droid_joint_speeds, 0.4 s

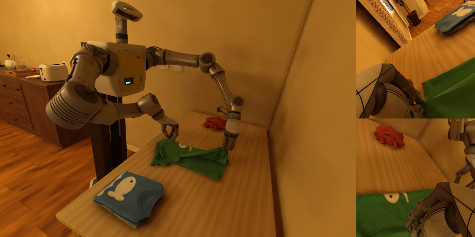R joints 59 59 -99 141 11 -59 75, 431 -90 872, 0 0 -100, 74 67 0, 0, tips 19 51 130, 27 57 135, 7 55 133, -11 55 131. L joints 91 27 -129 62 8 31 85, 717 -3 869, 0 -2 -100, -17 99 -2, 0, tips 19 -50 131, 25 -64 136, 7 -59 134, -11 -56 131. Torso joints 742. Base. Camera 777 -768 1313, -37 84 -39, 90 43 8

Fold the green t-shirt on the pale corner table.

[-0.25, 0.02, 0.04, -0.12, -0.18, -0.12, 0.20, 0.85, -0.017, -0.076, 0.027, 0.011, 0.051, 0.018, 0.000, 0.030, 0.009, 0.000, 0.019, 0.000, 0.00, 0.00, 0.00, 0.00, 0.00, 0.00, 0.00, 1.00, 0.000, 0.000, 0.000, 0.000, 0.000, 0.000, 0.000, 0.000, 0.000, 0.000, 0.000, 0.000, 0.000, 0.000, 0.000, 0.000]
